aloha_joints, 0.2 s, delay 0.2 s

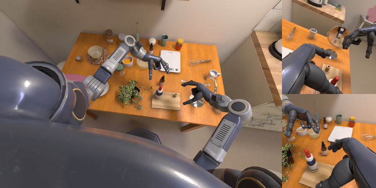R joints -5 0 19 106 50 -84 -13, 409 -100 221, -16 63 -76, 96 29 3, 92, tips 15 -6 124, 23 99 125, 6 102 125, -10 40 66, -21 39 59. L joints 32 38 -46 60 90 -87 -22, 470 65 226, -59 -58 -56, -70 71 0, 95, tips 15 10 124, 24 -99 126, 6 -102 125, -10 -40 66, -21 -39 60. Torso joints 694. Base. Head 22 66. Camera 88 23 782, 38 15 -91, 38 -93 0
[0.561, 0.664, -0.806, 1.048, 1.569, -1.510, -0.382, 0.99, 0.015, 0.010, 0.124, 0.024, -0.099, 0.126, 0.006, -0.102, 0.125, -0.010, -0.040, 0.066, -0.021, -0.039, 0.060, -0.084, -0.001, 0.329, 1.845, 0.877, -1.470, -0.220, 0.96, 0.015, -0.006, 0.124, 0.023, 0.099, 0.125, 0.006, 0.102, 0.125, -0.010, 0.040, 0.066, -0.021, 0.039, 0.059, 0.694, 0.000, 0.000, 0.000, 0.387, 1.150]

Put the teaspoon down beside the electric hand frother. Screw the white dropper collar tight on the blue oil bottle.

[0.537, 0.651, -0.799, 0.963, 1.565, -1.488, -0.466, 0.66, 0.015, -0.009, 0.124, 0.023, -0.085, 0.126, 0.006, -0.086, 0.125, -0.010, -0.040, 0.066, -0.021, -0.040, 0.060, -0.107, 0.149, 0.280, 1.685, 0.898, -1.600, -0.561, 0.54, 0.015, 0.017, 0.124, 0.023, 0.080, 0.126, 0.006, 0.082, 0.125, -0.010, 0.041, 0.065, -0.021, 0.039, 0.059, 0.694, 0.000, 0.000, 0.000, 0.386, 1.149]
